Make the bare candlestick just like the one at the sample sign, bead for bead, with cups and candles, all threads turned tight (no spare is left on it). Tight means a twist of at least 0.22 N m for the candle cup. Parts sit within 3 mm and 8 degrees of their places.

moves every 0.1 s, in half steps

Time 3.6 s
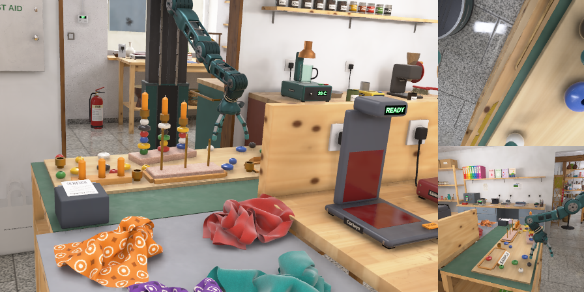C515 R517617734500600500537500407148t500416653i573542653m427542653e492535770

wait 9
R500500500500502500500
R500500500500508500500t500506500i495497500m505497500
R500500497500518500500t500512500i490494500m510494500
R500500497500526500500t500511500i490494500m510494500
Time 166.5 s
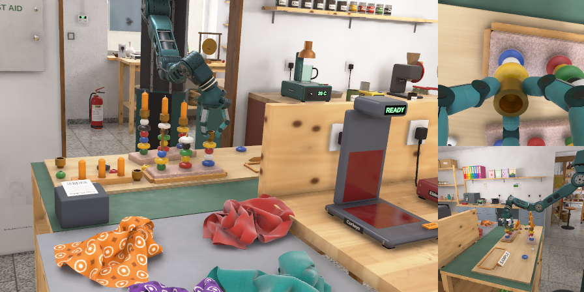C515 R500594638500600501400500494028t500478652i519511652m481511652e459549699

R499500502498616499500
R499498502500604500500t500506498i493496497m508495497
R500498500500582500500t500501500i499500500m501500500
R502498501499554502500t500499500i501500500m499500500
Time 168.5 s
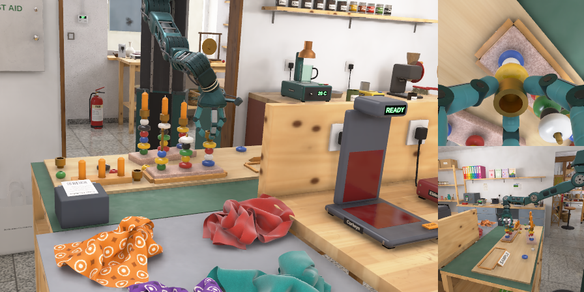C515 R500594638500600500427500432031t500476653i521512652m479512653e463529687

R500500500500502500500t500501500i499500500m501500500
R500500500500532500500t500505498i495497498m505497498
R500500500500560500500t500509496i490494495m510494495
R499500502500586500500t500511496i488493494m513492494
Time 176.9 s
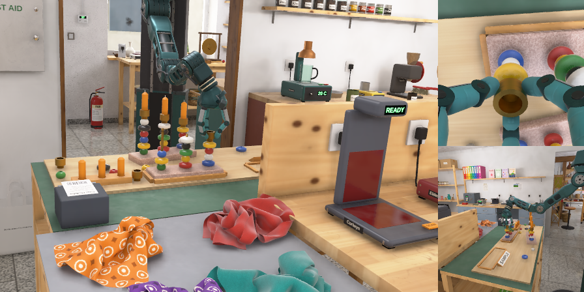C515 R499595638500600501401500514028t500477652i519511653m480511653e459551700

R500500503498612499500t500510496i488493494m513492494
R502498501500596500500t500504499i495497498m505497498
R502498501500574500500t500499500i501500500m499500500
R502498501499542502500t500499500m499501500
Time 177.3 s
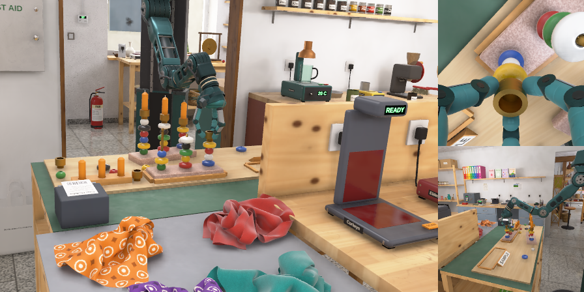C515 R499594638501600500435500576031t500476653i520511653m479512653e461557707

Rt500498500i501501500m499501500
R502500501500484500500t500498500i502501500m499501500
R499502502502458501500t500496500i503502500m497502500
R497502500502428501500t500498499i502501499
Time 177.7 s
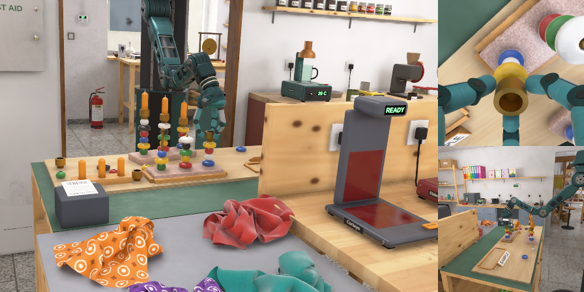C515 R500595638500600500423500564037t500473653i523513653m477513653e461557707

R498500499500402500500t500499500
R500500497501388498500
R501500498501386498500m500500499
R501498498501386498500
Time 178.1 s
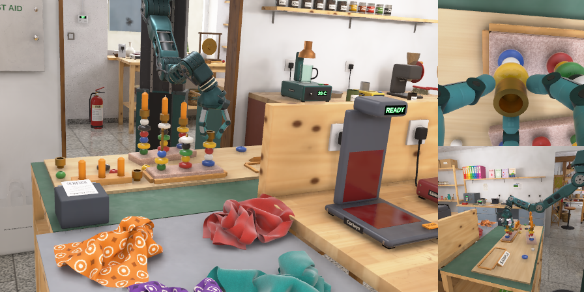C515 R500595638499600500401499490038t500473653i523513652m476514653e459549698

R500498500500386500500t500502500i499499501m503498500
R498498499500404500500t500506500i496498500m504497500
R500500500501428498500
R500500500501458498500t500501500i495497500m505497500
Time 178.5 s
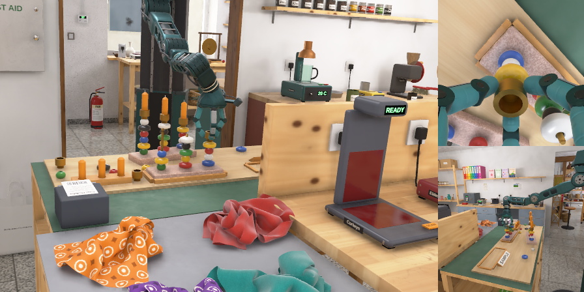C515 R500595638500600500425500433031t500477653i521512653m479512653e463531688

Ri496497500m501500500
R500500500500516500500t500505498i497498498m504498498
R499500502500542500500t500510497i492496496m509495496
R499500502500570500500t500511496i491495495m511493494
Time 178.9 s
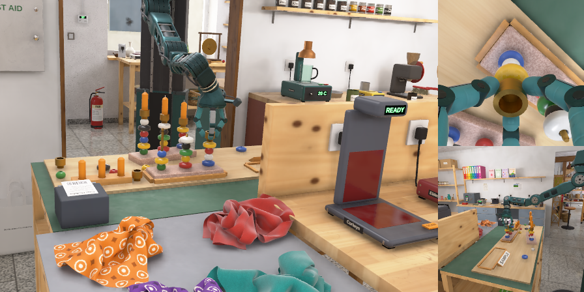C515 R500595638500600500416500446029t500477653i519511652m480512653e462534689

R499500502500592500500i490494495m512493494
R499500502500604500500t500511496i489493495m513492494
R499500502500610500500t500512495i487493494m514492493
R499500502500614500500
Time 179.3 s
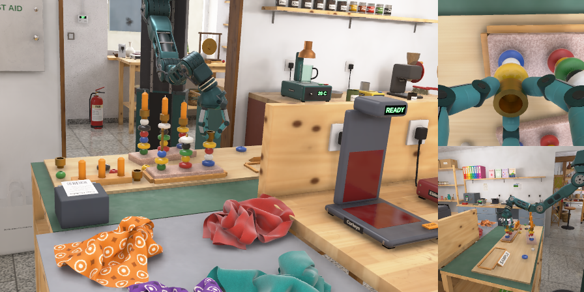C515 R500595638500600501402500519028t500478653i519511652m480511652e459550699

R499500502500616500500i488493494m513492494
R500498503499600502500t500506498i494497497m506496497
R500498503499578502500t500499500i501500500m500500501
R502498501499548502500t500499500m499501500
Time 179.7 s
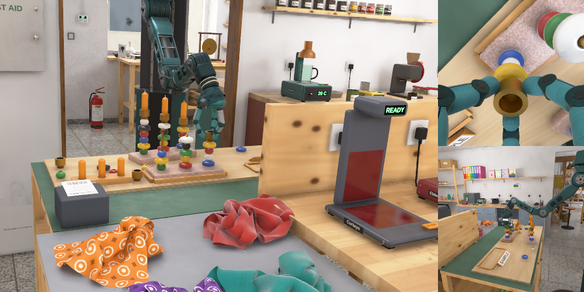C515 R499595638501600500434500575031t500476653i520512652m479512653e461557707

R500500500499520502500t500498500i501501500m499501500
R500500500t500498500i501501500m498501499
R500500500500500500500t500497500i502501500m497501500
R500500500i502501500m498501500
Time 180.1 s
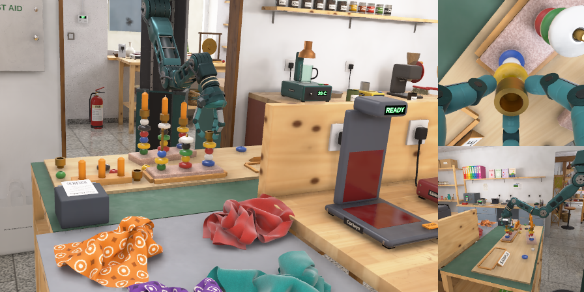C515 R500594638501600500437501578036t500474653i522513653m477513653e461558708

hold
R499502502500486500500
R499500502500464500500
R500500500502434501500i501500500
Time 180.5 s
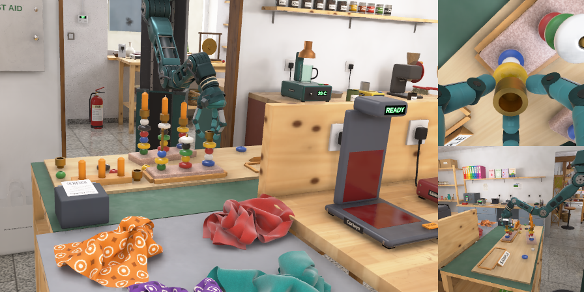C515 R500595638500600500425500566037t500473653i523513653m476514653e460558707

R498500499500406500500
R498500499500390500500
R500500497500386500500
R501498498500386500500
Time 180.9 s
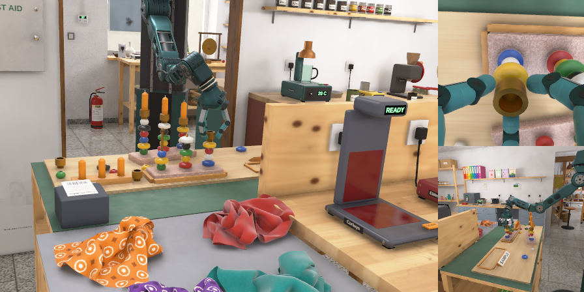C515 R499595638499600500400499504038t500473653i524514653m476514653e459550699

R501498498501386498500t500502500i499500500m501500500
R501500498501400498500t500506500i495497500m505497500
R501498498501422498500t500506500
R499500502500452500500i495497500m505497500
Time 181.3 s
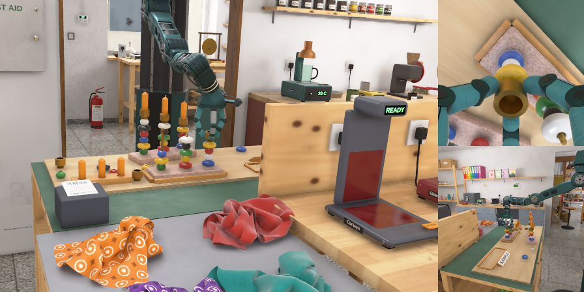C515 R500595638500600500425500434031t500477654i520512653m479512653e463531688

R499498502500480500500t500500499i495497500m501500499
R497500500500510500500t500506498i495497498m506497497
R498500499500536500500t500510496i490494495m510494495
R499502502500564500500t500511496i490494494m511493495
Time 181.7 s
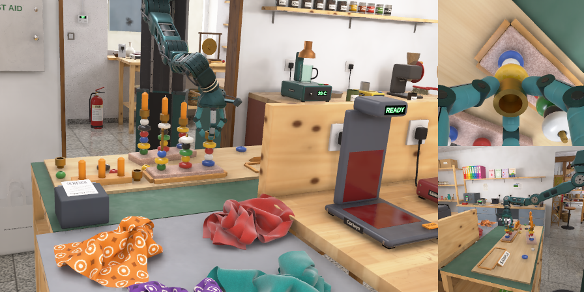C515 R500595638500600500417500444029t500478653i519511653m480512652e463533689

R499500502500588500500t500511496i489494494m512493495
R499500502500602500500t500510496i490494495m511493495
R499500502500610500500t500511495i488493494m512493494
R499500502500614500500t500512495i487492493m513492494
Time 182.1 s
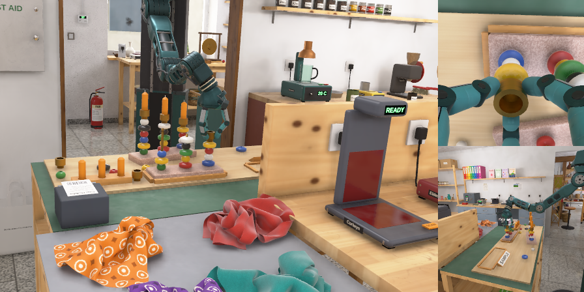C515 R500595638500600501401500515028t500478653i519511653m480511652e459550699

R499500502500616500500t500513495i486492493m514492494
R499500502497604500500t500507498i492495497m508495497
R500500503497582500500t500501500i499500500m501500500
R502500501499554502500t500499500i501501500m499500500
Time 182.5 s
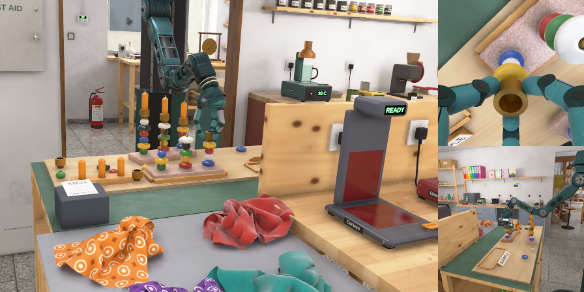C515 R499595638501600500432501574030t500477653i520511653m480512653e460557707

R500500500500526500500t500499500i501501500m499501500
R500500500500498500500t500498499i502501499m498501499
R500502500499468502500t500497499m498501499
R499502502500440503500t500496500i503502500m497502500
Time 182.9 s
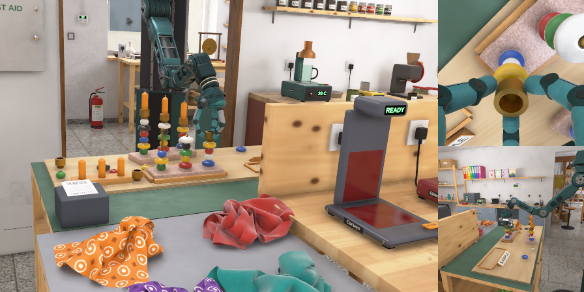C515 R500595638500600500426500568035t500474653i522513652m477513652e461558707

R499500502502412501500t500497500m498501500
R498498499500394500500t500499500
R500500497501386498500
R500500497501384498500
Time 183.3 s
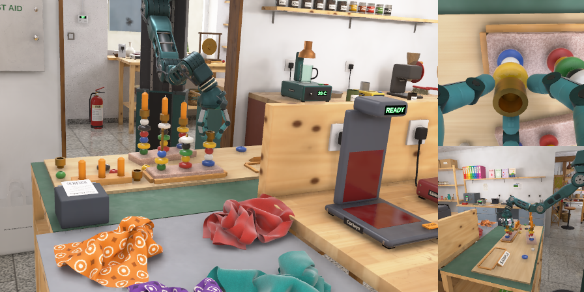C515 R499595638499600500400499498039t500472653i524514653m476514652e459551700

R501498498501384498500
R501498498500396497500t500506500i495497500m504498501
R501498498501418498500
R500500500500446500500t500506500i495497500m504497500
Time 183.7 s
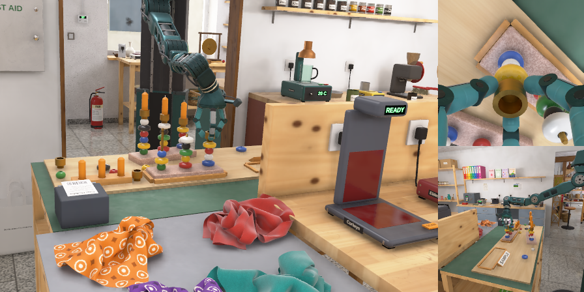C515 R500595638500600500423500436032t500476653i520512653m478513653e463532689

R499498502500474500500t500501499i495497499m506497499
R499500502500504500500t500500499i497498499m502499499
R497500500500532500500t500506498i494496497m506496497
R499500502500558500500t500511497i489494495m511494495
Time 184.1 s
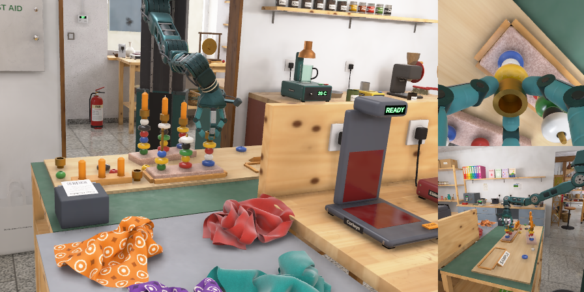C515 R500595638500600500421500438030t500476653i519511653m479512653e463532688

R499500502500584500500t500514495i485491492m515491492
R499500502500600500500m515491493
R499500502500608500500t500512495
R499500502500614500500
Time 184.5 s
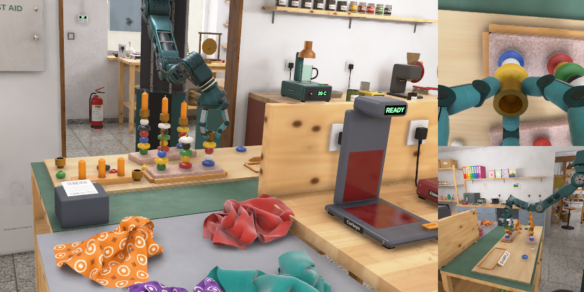C515 R500595638500600500401500511028t500478653i519511652m480511653e459549698

R499500502500616500500
R500500503500608500500t500508497i491494496m509494496
R500500503499586502500t500502499i498499499m502499499
R502500501499560502500t500499500i501500500m499500500
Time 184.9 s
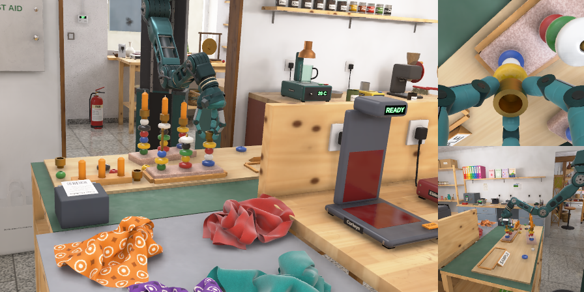C515 R499595638501600500431500572030t500477653i519511653m479512653e460557707

R502500501499532502500t500499500i501501500m499501500
R502500501499504502500t500498500i501501500m499501500
R499500502500474500500t500498500i501501500m498501500
R497502500502446501500t500496500i503502500m497502500
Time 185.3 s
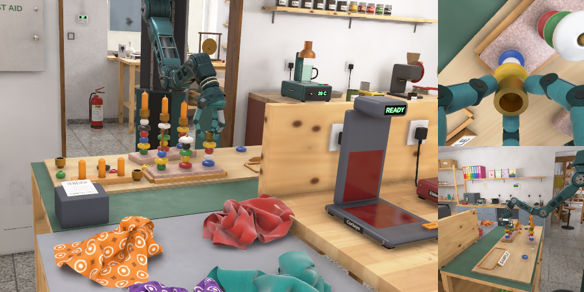C515 R499595638500600500428500570034t500475653i522512653m477513653e461558708

R498502499502416501500m498501500
R498500499500396500500
R501498498498386499500i501500499
R501498498500386500500t500500499
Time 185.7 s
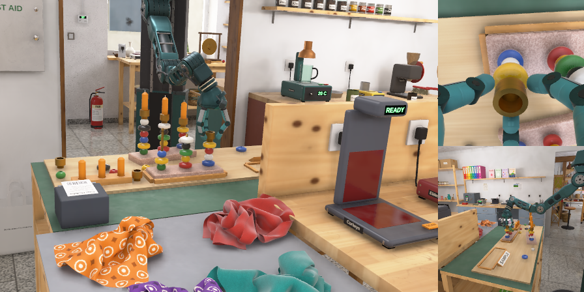C515 R500595638499600500400499502039t500472653i524514653m476514653e459551700

R501498498501388498500
R500500497501394498500t500505499i497498500m504498499
R498500499501414498500t500505500i496498500m506497499
R500498500500438500500
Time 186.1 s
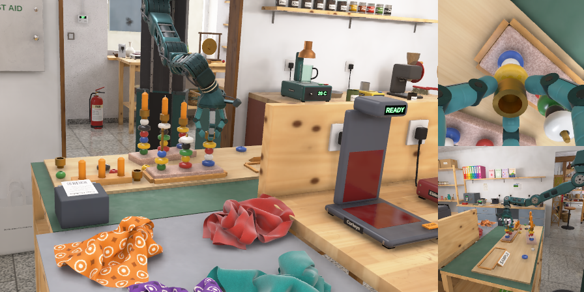C515 R499595638500600500421500438032t500475652i521512652m479512652e462534689

R500498503500466500500t500499500i496498500m502499500
Ri496498500m499500500
Rt500501500i499500500m502499500
Rt500506498i494497497m507496497
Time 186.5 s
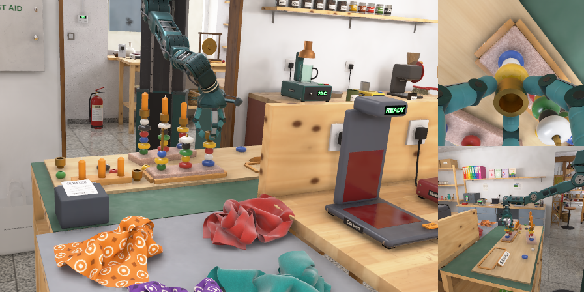C515 R500595638500600500428500431031t500476652i520512653m479512653e464528687

Rt500510497i489494495m512493495
R500500500500506500500t500508497i490494495m510494495
R500500500500526500500
R500500500500550500500t500506498
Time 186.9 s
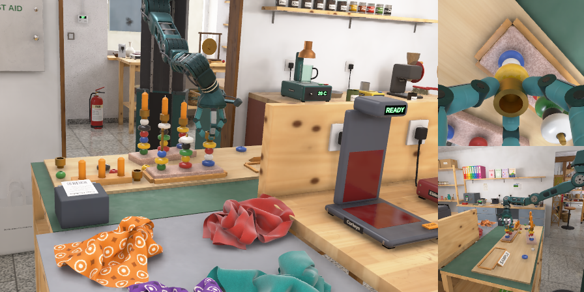C515 R500595638500600500423500436028t500477652i519511652m481511652e463531688

R500500500500576500500i491495496
R500500500500594500500
R500500500500606500500
R500500500500612500500t500508497i489494495m512493495
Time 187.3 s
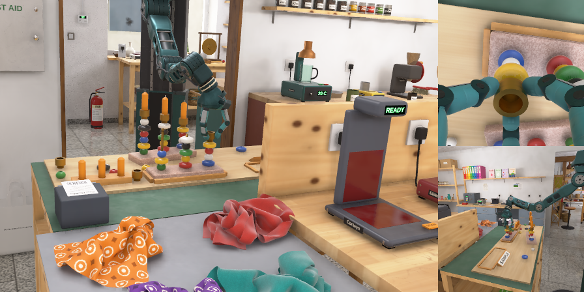C515 R500595638500600501400500505028t500477652i519511652m481511652e459548698

R500500500500616500500t500509496i488493494m513493494
R500500500498612499500t500508497i490494495m511494495
R500500500497594500500t500503499i496498498m504498498
R500500500499570502500t500499500i501500500m499500500
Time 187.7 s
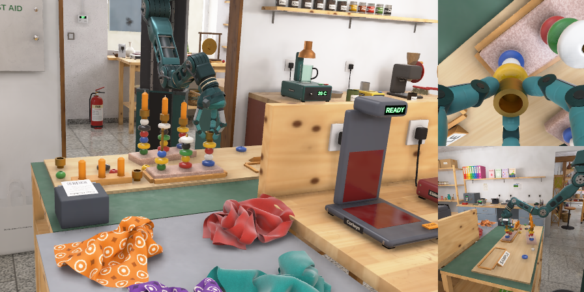C515 R500595638500600500429500570029t500477652i520511652m480511652e460557707

R500500500500540500500t500498500i501501500m499501500
R500500500500512500500t500498500i502501500m499501500
R500500500500482500500t500497500i502501500m499501500
R502500501500454500500t500498500m499501500
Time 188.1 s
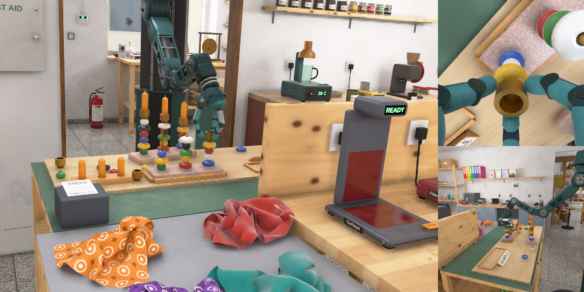C515 R500595638500600500430500572035t500474652i522513652m478513653e461558708

R499500502502424501500t500499500
R499500502502400501500i501501500m498501500
R498500499500388500500
R500500497501386498500t500499500
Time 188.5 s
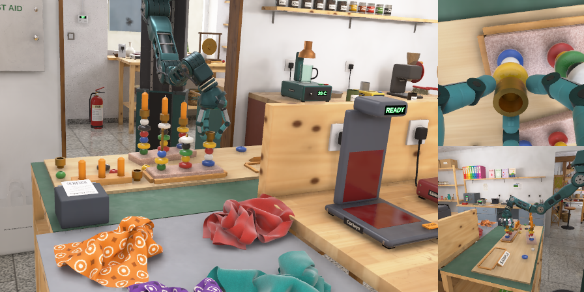C515 R499595638499600500400499508037t500473652i523513652m476514653e459552701

R500498497501388498500
R501498498501392498500t500501500i499499500m502499499
R501500498501408498500t500504500i496498500m505497499
R500498500501428498500m505497500
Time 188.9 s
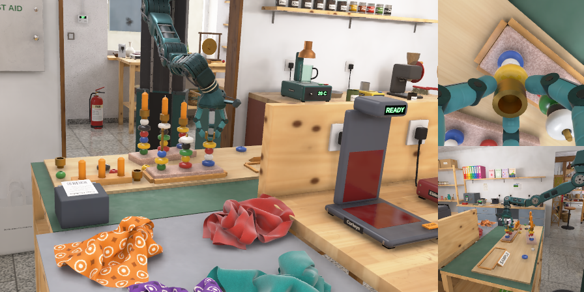C515 R500595638500600500416500446035t500474652i522513652m478513652e462535690

R500498503500458500500t500504500i496498500
Rt500499500i496498500m499501500
R500500500500516500500t500502499i496498498m504498498
R498500499500542500500t500506498i492495496m510494496
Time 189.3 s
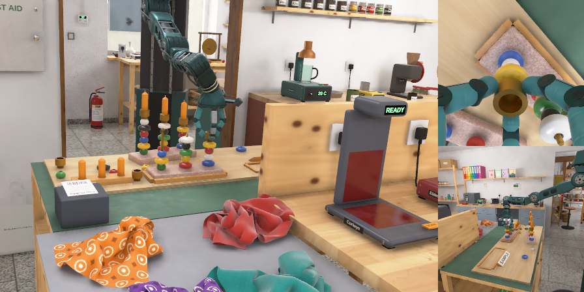C515 R500595638500600500422500438030t500476652i519511652m479512652e463529687

R499502502500570500500t500508497i491495495m511494495
R499500502500590500500
R499500502500604500500i491495496m511494495
R499500502500610500500t500508497i489494495m512493495
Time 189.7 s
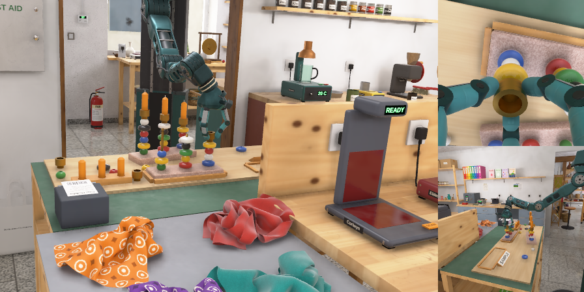C515 R499595638499600501401499489028t500477652i519511652m480511652e460547697

R500500503498614499500t500509496i488493494m513493494
R500500503498614499500
R502500501500600500500t500504499i494497498m506496498
R502500501500578500500t500499500i501500500m499500500
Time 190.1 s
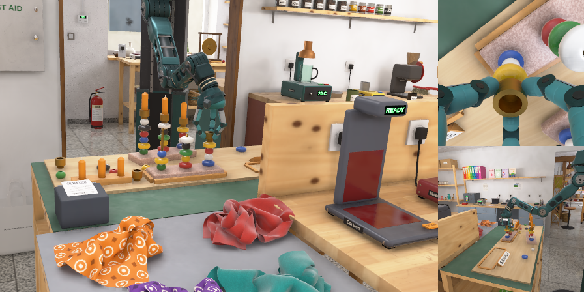C515 R499595638501600501426500568029t500477652i519511652m480512652e460557706

R502498501499548502500
R502500501499522502500t500498500i501501500m499501500
R502502501500492500500t500498500i501501500m499501500
R500502500500464500500
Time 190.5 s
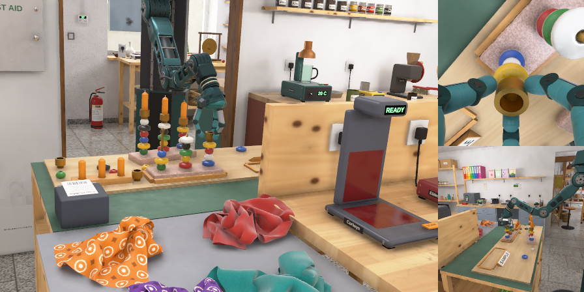C515 R500595638501600500433501574034t500474652i522513653m478513653e461558708

R497500500502432501500i500500499
R498500499502406501500
R498500499500390500500i501501500m499501500
R501500498498386499500i502501500
